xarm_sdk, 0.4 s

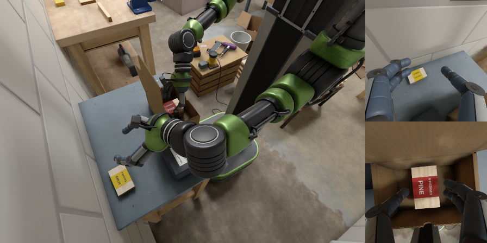R 392 -54 92, 38 0 -92, 0 -100 0, 69, tips 0 -44 145, 12 43 147, -12 43 147. L 607 125 248, 74 -38 -56, -44 -90 3, 60, tips 0 39 145, 12 -38 147, -12 -38 147. Base. Camera 571 356 662, -26 -46 -85, -88 48 2
right.set_servo_cartesian([391.6, -54.4, 91.7, 179.7, -22.4, 0.2])
right.set_gripper_position(466)
right.move_thumb(0.0, -43.6, 145.2)
right.move_index(11.5, 42.7, 146.7)
right.move_middle(-11.5, 42.7, 146.7)
left.set_servo_cartesian([607.0, 125.0, 247.6, 177.1, -55.9, -23.7])
left.set_gripper_position(406)
left.move_thumb(0.0, 39.2, 145.2)
left.move_index(11.5, -38.3, 146.7)
left.move_middle(-11.5, -37.9, 146.5)
base.move(0.0, 0.0, 0.0)

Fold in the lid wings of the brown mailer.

right.set_servo_cartesian([403.8, -89.3, 121.8, 174.9, -31.5, -1.3])
right.set_gripper_position(407)
right.move_thumb(0.0, -40.0, 145.2)
right.move_index(11.5, 38.9, 146.7)
right.move_middle(-11.5, 38.9, 146.8)
left.set_servo_cartesian([606.5, 124.9, 247.8, 177.0, -55.9, -23.6])
left.set_gripper_position(407)
left.move_thumb(0.0, 39.5, 145.2)
left.move_index(11.5, -38.2, 146.7)
left.move_middle(-11.5, -38.2, 146.5)
base.move(-0.1, 0.1, 0.0)
